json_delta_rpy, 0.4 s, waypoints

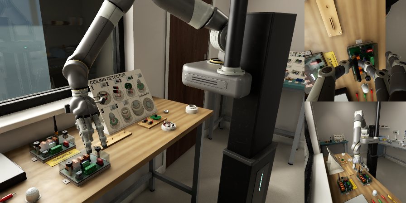R 331 514 109, -11 1 -99, -99 5 11, 7, tips 0 -16 175, 30 94 176, 0 15 178, -30 95 177. Base. Camera -462 858 550, 71 -62 -32, -66 -75 1

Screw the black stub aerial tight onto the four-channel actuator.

{"arm": {"position": {"x": -1.4, "y": 0.0, "z": -10.6}, "rotation": {"roll": 0.1, "pitch": 0.2, "yaw": 0.1}, "grip": 0.00, "thumb": {"thumb_x": 0.0, "thumb_y": 17.6, "thumb_z": -8.8}, "index": {"index_x": 0.0, "index_y": 0.1, "index_z": -0.1}, "middle": {"middle_x": 0.0, "middle_y": -29.0, "middle_z": -14.0}, "ring": {"ring_x": 0.0, "ring_y": -0.1, "ring_z": 0.1}}}
